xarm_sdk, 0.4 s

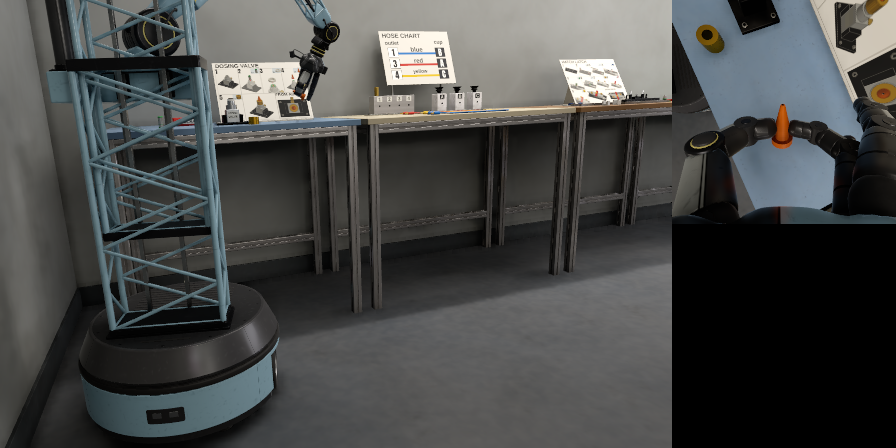R 592 -441 966, 17 44 -88, 97 -22 8, 12, tips 0 -21 158, 30 98 174, 0 15 160, -30 98 175. Base. Camera -1515 -365 922, 97 -10 -24, -11 -99 -4
arm.set_servo_cartesian([592.3, -441.2, 965.6, 175.0, -27.8, 79.7])
arm.set_gripper_position(68)
arm.move_thumb(0.0, -20.8, 157.9)
arm.move_index(30.3, 98.2, 174.4)
arm.move_middle(0.0, 14.7, 160.1)
arm.move_ring(-30.3, 98.1, 174.6)
base.move(0.0, 0.0, 0.0)

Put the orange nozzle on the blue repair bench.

arm.set_servo_cartesian([596.3, -441.0, 943.5, 168.7, -45.2, 85.0])
arm.set_gripper_position(0)
arm.move_thumb(0.0, -16.5, 155.9)
arm.move_index(30.3, 95.2, 176.1)
arm.move_middle(0.0, 7.4, 156.6)
arm.move_ring(-30.3, 94.6, 175.7)
